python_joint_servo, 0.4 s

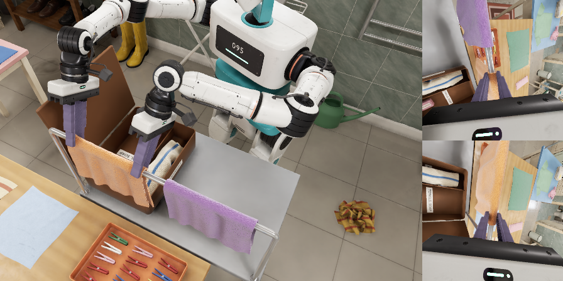R joints 111 11 -98 43 -74 72 -78, 705 -69 363, 43 26 -87, 82 29 49, 22. L joints 111 22 -89 75 -100 88 -19, 635 124 364, 50 7 -86, 82 29 50, 22. Torso joints 385. Base. Camera 829 547 1066, -44 -42 -79, -72 69 4
right.servo_j([1.938, 0.187, -1.714, 0.756, -1.284, 1.259, -1.364])
right.gripper.move(0.022)
left.servo_j([1.933, 0.376, -1.557, 1.316, -1.750, 1.544, -0.330])
left.gripper.move(0.022)
torso.move(0.385)
base.move(0.000, 0.000, 0.000)

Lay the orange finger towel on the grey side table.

right.servo_j([1.970, 0.207, -1.753, 0.795, -1.245, 1.239, -1.350])
right.gripper.move(0.019)
left.servo_j([1.947, 0.378, -1.549, 1.325, -1.744, 1.558, -0.325])
left.gripper.move(0.019)
